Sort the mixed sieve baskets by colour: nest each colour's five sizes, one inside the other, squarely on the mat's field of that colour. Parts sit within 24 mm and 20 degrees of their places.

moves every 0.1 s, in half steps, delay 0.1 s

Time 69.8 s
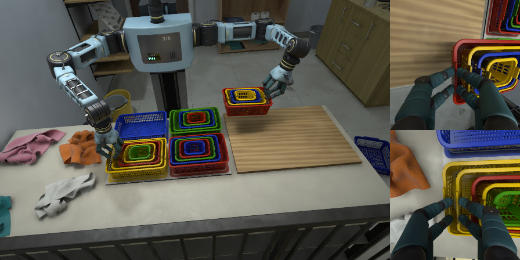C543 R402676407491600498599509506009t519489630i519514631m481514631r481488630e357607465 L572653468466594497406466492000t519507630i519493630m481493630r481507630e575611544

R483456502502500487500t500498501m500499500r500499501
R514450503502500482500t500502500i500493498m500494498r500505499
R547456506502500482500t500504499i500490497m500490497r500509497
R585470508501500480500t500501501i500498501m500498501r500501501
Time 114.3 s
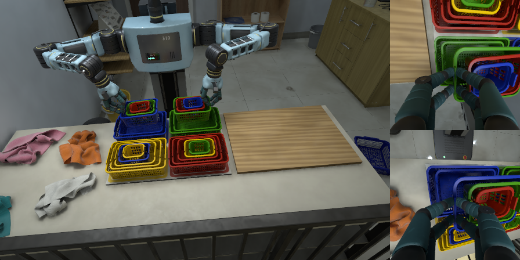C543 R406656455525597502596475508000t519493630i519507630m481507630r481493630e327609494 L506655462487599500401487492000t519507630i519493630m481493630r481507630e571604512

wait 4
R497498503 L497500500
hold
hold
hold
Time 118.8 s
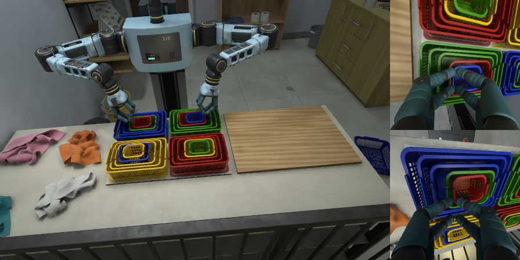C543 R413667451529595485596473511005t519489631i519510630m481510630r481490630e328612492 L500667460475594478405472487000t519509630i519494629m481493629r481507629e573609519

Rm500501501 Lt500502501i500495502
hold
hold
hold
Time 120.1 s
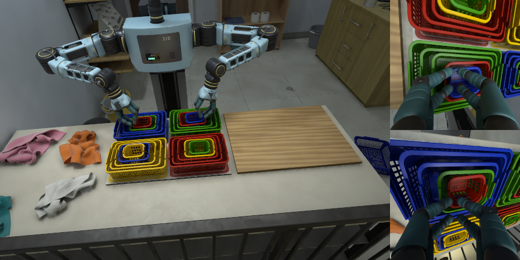C543 R416671451533593484594469511007t519488631i519512631m481511631r481489631e329614492 L497671459473593477406469488006t519511631i519489631m481489631r481511631e573610518

R515496505 L476500498
R507494504501500501500 L477500499
R493492507505500511500 L482496501
R478492509513500523500 L491492503
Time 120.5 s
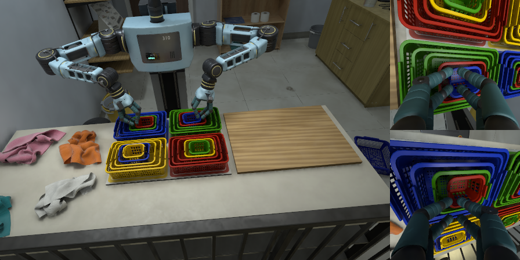C543 R418671451532593485595469511007t519488631i519512631m481511631r481489631e330614489 L493671459473593477406469488006t519511631i519489631m481489631r481511631e572609514

R470492512519502532500 L504490507507502490500m500499501
R467492514523502536500 L518492513518504481500m500499500
R467492514522502535500 L526494519526504473500
R471494513519500532500 L529494522529504470500
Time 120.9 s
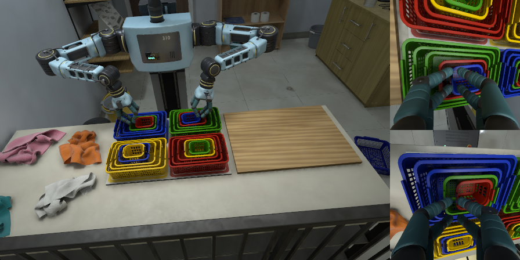C543 R414670453517598493598483508007t519488631i519512631m481511631r481489631e333612485 L494670460478596482404475488006t519511631i519489631m481488631r481511631e571609511

R480496511512500522500e516486476 L528492521528504471500
R487498507507500513500e513488485 L523492519525504474500
R494498505e503492494 L517494515518502481500
hold
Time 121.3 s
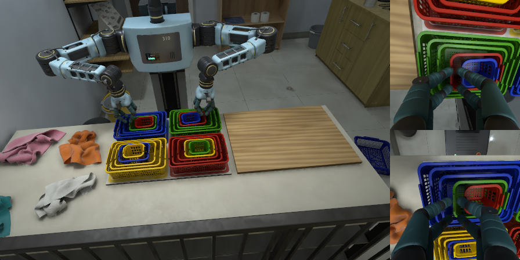C543 R410670454506600500600494507007t519488631i519512631m481511631r481489631e336611481 L499670463492600496401491487006t519511631i519489631m481488631r481511631e568607506

hold
hold
hold
hold
hold
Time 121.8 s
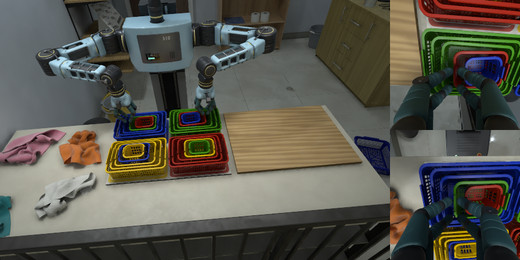C543 R410669455505600500600495507007t519488631i519512631m481511631r481489631e336610481 L500669464495600499401495487006t519511631i519489631m481488631r481511631e567606504

R501514501 L501516501
R501528501 L501530501
R501534501 L501536501501500501500
R501532501 L501532501
R501526501 L500526503
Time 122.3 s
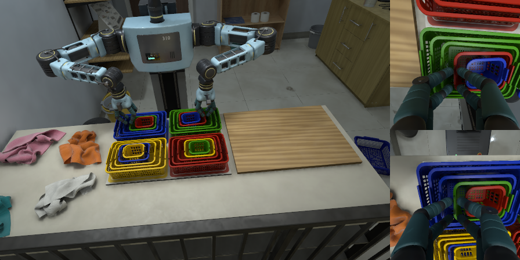C543 R411673454505600500600495507007t519488631i519512631m481511631r481489631e336612481 L500673464495600499401495487006t519511631i519489631m481488631r481511631e567607503

R501522501 L500522503
R500514503
hold
hold
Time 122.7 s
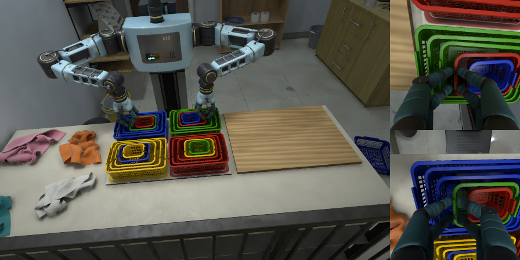C543 R411676454505600500600495507007t519488631i519512631m481511631r481489631e337613480 L500677464495600500401495487006t519511631i519489631m481488631r481511631e567609503

hold
Rt500505500i500495500m500495500r500504500 Lt500495500i500505500m500504500r500495500
hold
Rt500505500m500494500 Lt500495500m500504500r500495500
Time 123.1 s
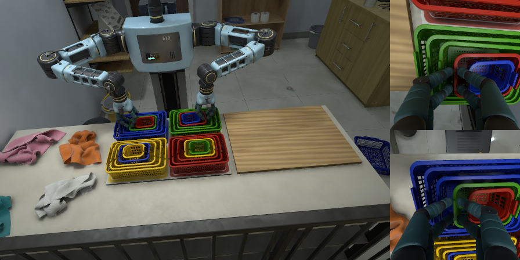C543 R411677455505600500600495507003t519490631i519510631m481510631r481490631e337613481 L500677464495600500401495487003t519509631i519490631m481489631r481510631e567609503

Rt500501500i500499500m500498499r500501500 Lt500499500i500501500m500501500r500499500
Rt500509495i500486493m500485492r500513493 Lt500491495i500515493m500513494r500486493
Rt500518490i500474484m500473483r500526485 Lt500482490i500527484m500525485r500474484
Rt500523486i500466476m500467476r500533477 Lt500477486i500535475m500533477r500466476
R499492501501500499500i500468477m500468477 L500492503r500468477
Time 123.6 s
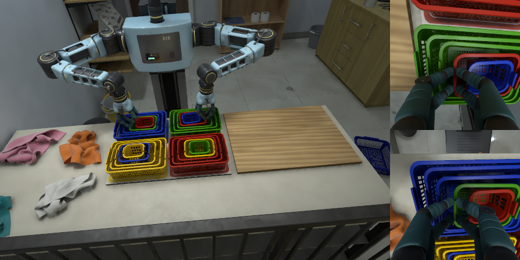C543 R411677454505600500600495507000t519493630i519507630m481507631r481492630e337613481 L500677464495600500401495487000t519507630i519492631m481492630r481507631e567609503

R499482501t500521487r500531478 L500482503499500501500e501488504
R499470501502500496500 L499468501r500469478
R499456501500500494500 L500456500
R500440503500500494500 L500440500500500503500
